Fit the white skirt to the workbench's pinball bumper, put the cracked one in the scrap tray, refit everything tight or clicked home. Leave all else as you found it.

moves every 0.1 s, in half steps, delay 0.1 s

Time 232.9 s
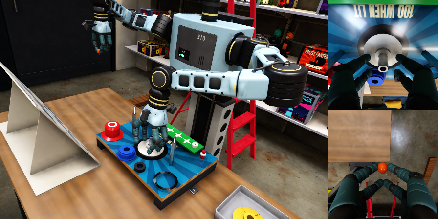C530 R438577521500600500433500574015t519483631i519515630m481506628r481494628e466551586 L500612395485598487567500426051t519533631i519467631m481467631r481532631e579545376

Ri495485494 L493444495493560489500
Ri495485494 L485450492490598485500
Ri495485494 L479466491489624480500
Ri495485494 L477480491489634478500
Ri495485494 L477490491491638479500e471488506
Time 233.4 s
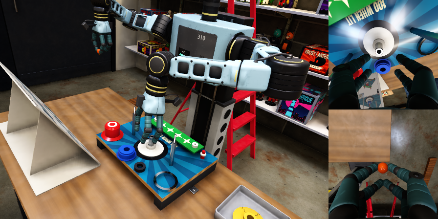C530 R438577521500600500433500574015t519483631i519515630m481506628r481494628e466551586 L498601394487599489526492404052t519534631i519466631m481466631r481533631e577541376

Ri495485494 L477494489493640481500
Ri495485494 L477500489492640483500
Ri495485494 L479504489494640485500
Ri494485494 L479510489496640487500
Ri494485494 L479512489498640488500
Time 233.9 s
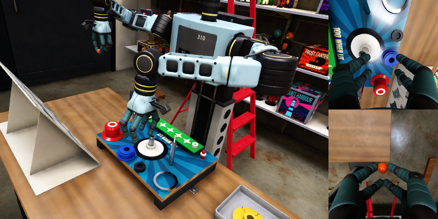C530 R438577521500600500433500574015t519483631i519515630m481506628r481494628e466551586 L492600392493600493430490430052t519534631i519466631m481466631r481533631e571540378

Ri494485494 L477514489498640488500
Ri494485494 L477514489497640490500
Ri494485494 L477514489501640492500e470508510
Ri494485494 L481512489503632494500e470504510
Ri494485494 L485510492503612494500
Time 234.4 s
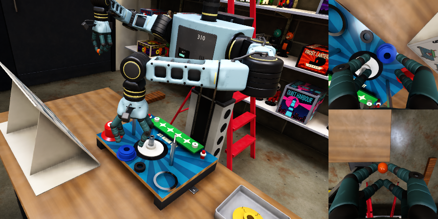C530 R438577521500600500433500574015t519483631i519515630m481506628r481494628e466551586 L487604389498600498403499525052t519534631i519466631m481466631r481533631e564542380

Ri494485494 L489508494500582498500
Ri494485494 L494504497500546500500
Ri494485494 L500502500500520500500
Ri494485494
Ri494485494
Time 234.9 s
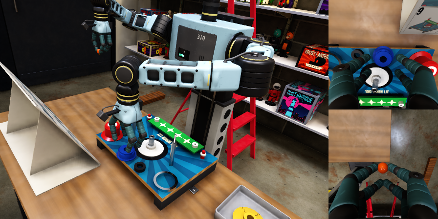C530 R438577521500600500433500574015t519483631i519515630m481506628r481494628e466551586 L484605388500600500432500574052t519534631i519466631m481466631r481533631e561543381

Ri494485494
Ri494485494 L502504500
Ri494485494 L502520500
Ri494485494 L504536501
Ri494485494 L504548499
Ri494485494 L504546499
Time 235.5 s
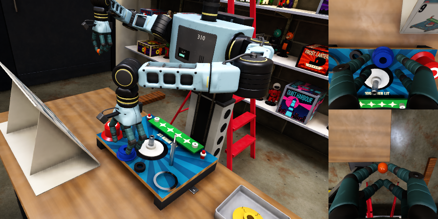C530 R438577521500600500433500574015t519483631i519515630m481506628r481494628e466551586 L484608388500600500432500574052t519534631i519466631m481466631r481533631e560544381

Ri494485494 L504534499
Ri494485494 L502518500t500495500i500505500m500505500r500495500
Ri494485494
Ri494485494 Lt500495500i500505500m500505500r500495500
Ri494485494 L504500501t500495500i500505500m500505500r500495500
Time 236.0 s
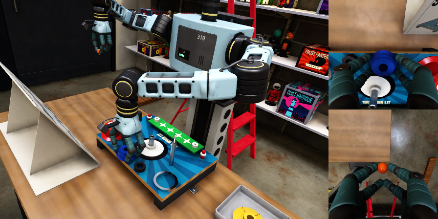C530 R438577521500600500433500574015t519483631i519515630m481506628r481494628e466551586 L484615388500600500432500574045t519530631i519469631m481469631r481531631e560547381

Ri494485494 Lt500495500i500505500m500505500r500495500
Ri494485494 Lt500495500i500505500m500505500r500495500
Ri494485494 Lt500499500i500502500m500502500r500498500
Ri494485494 Lt500492498i500512497m500512497r500488497
Ri494485494 Lt500486495i500522493m500522493r500479493
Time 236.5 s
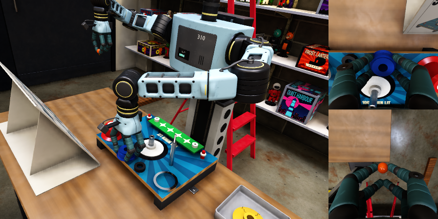C530 R438577521500600500433500574015t519483631i519515630m481506628r481494628e466551586 L485615388500600500432500574037t519526631i519473632m481473631r481526631e560547381

Ri494485494 Lt500482494i500527490m500527490r500474490
Ri494485494 L502496500
Ri494485494 L502484500t499485495
Ri494485494 L502466500
Ri494485494 L506442501
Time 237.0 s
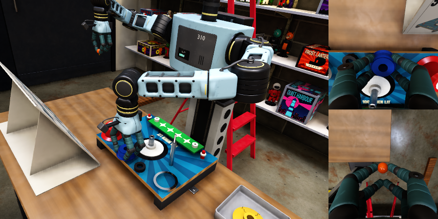C530 R438577521500600500433500574015t519483631i519515630m481506628r481494628e466551586 L484614388500600500432500574031t520523630i519476631m481476631r481523630e560547381

Ri494485494 L515428506
Ri494485494 L534430517
Ri494485494 L555446528
Ri494485494 L577466539
Ri494485494 L587480542
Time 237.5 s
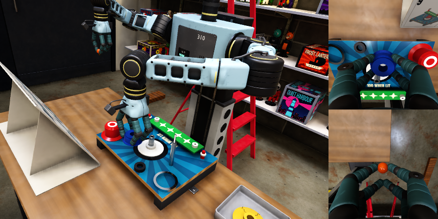C530 R438577521500600500433500574015t519483631i519515630m481506628r481494628e466551586 L490601391499600499432500574031t519523630i519476631m481476631r481523630e565542379

Ri494485494 L579492539
Ri494485494 L561498528
Ri494485494 L534502517
Ri494485494
Ri494485494 L506500503
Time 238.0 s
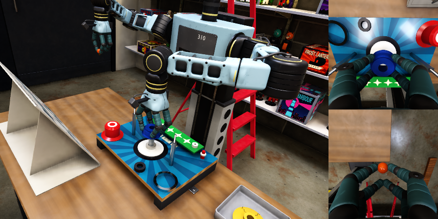C530 R438577521500600500433500574015t519483631i519515630m481506628r481494628e466551586 L503600398499600499432500574031t519523630i519476631m481476631r481523630e577541377

Ri494485494
Ri494485494
Ri494485494
Ri494485494
Ri494485494 L502508500
Ri494485494 L504518503
Ri494485494 L504528503i501524491r501478492
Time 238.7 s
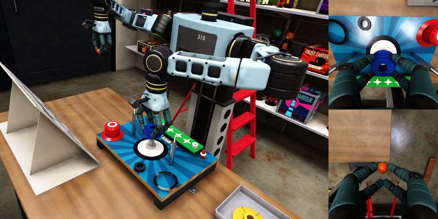C530 R438577521500600500433500574015t519483631i519515630m481506628r481494628e466551586 L503600398500600500432500574031t519523630i519477631m481476631r481523630e577541377

Ri494485494 L504534501
Ri494485494 L504542501e498510500
Ri494485494 L504548501
Ri494485494 L504542501
Ri494485494 L504528501t499486496i501522492m501522492r501479493
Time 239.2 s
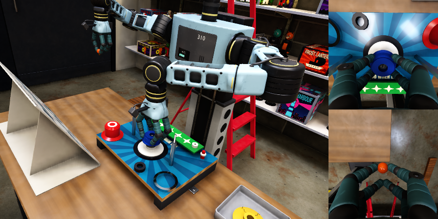C530 R438577521500600500433500574015t519483631i519515630m481506628r481494628e466551586 L503608398500600500432500574031t519523630i519476631m481476631r481523630e576543376

Ri494485494 Lt500494498i500510497m500510497r500490497
Ri494485494 L502504500t500501500i500499500m500499500r500501500
Ri494485494 Lt500503500i500498500m500497500r500502500
Ri494485494 Lt500504500i500496500m500496500r500504500
Ri494485494 Lt499509500i500492500m500492500r500509500
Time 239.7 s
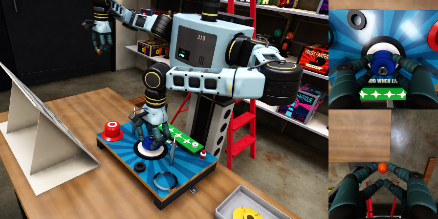C530 R438577521500600500433500574015t519483631i519515630m481506628r481494628e466551586 L503611398500600500432500574035t520525630i519474631m481474631r481525631e576545376

Ri494485494 Lt499510500i500491500m500491500r500510500
Ri494485494 Lt499506500i500494500m500494500r500507500
Ri494485494 L504498501
Ri494485494 L504492501t500508500i500491500m500491500r500509500
Ri494485494 L504482501
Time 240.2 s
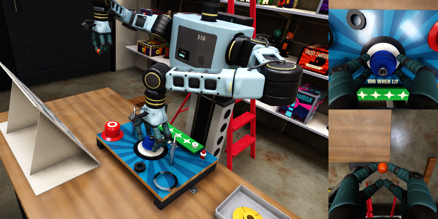C530 R438577521500600500433500574015t519483631i519515630m481506628r481494628e466551586 L503612398500600500432500574053t519535630i519465631m481465631r481534631e576545376

Ri494485494 L502464500
Ri494485494 L502448500
Ri494485494 L502420500
Ri494485494 L502394498
Ri494485494 L509386481
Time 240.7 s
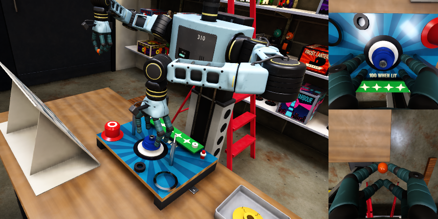C530 R438577521500600500433500574015t519483631i519515630m481506628r481494628e466551586 L503603398500600500432500574069t519542630i519457631m481457631r481542631e577542376

Ri494485494 L516396458
Ri494485494 L526430425
Ri494485494 L536466396e547494496
Ri494485494 L540510382e545506496
Ri494485494 L541544378
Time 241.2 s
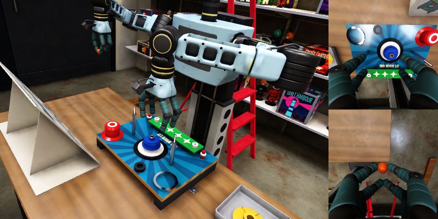C530 R438577521500600500433500574015t519483631i519515630m481506628r481494628e466551586 L507585388500600500432500574069t519542630i519457631m481457631r481543631e583536376

Ri494485494 L537574390
Ri494485494 L533592404
Ri494485494 L526594431
Ri494485494 L518584458
Ri494485494 L509558481
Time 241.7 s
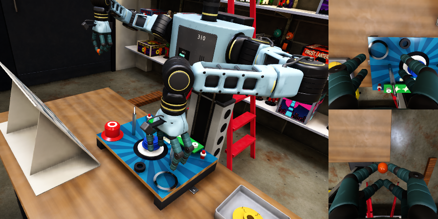C530 R438577521500600500433500574015t519483631i519515630m481506628r481494628e466551586 L514599365500600501432500574069t519542630i519457631m481457631r481542631e590542376

Ri494485494 L505532495
Ri494485494
Ri494485494
Ri494485494
Ri494485494
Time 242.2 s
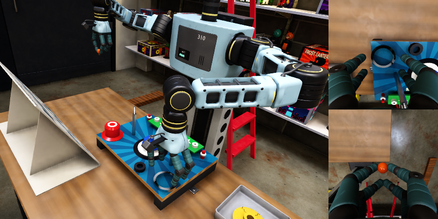C530 R438577521500600500433500574015t519483631i519515630m481506628r481494628e466551586 L515606363500600500432500574069t519542630i519457631m481457631r481542631e590544376

Ri494485494 L502512500
Ri494485494 L502530500
Ri494485494 L502546500
Ri494485494 L500552500
Ri494485494 L502544502
